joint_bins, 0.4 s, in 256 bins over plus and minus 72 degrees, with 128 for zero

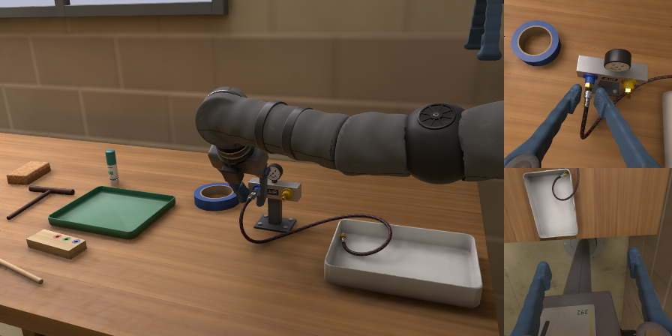R joints 118 33 -74 118 -101 131 -137, 327 -94 375, 0 0 -100, 5 -100 0, 124. L joints 77 3 -62 28 -115 92 -103, 727 -13 89, 3 -57 -82, -100 6 -7, 22. Camera 446 814 485, 30 -88 -36, -95 -31 -3

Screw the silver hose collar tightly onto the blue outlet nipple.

128 128 128 128 128 128 128 255 128 128 128 128 128 128 128 0
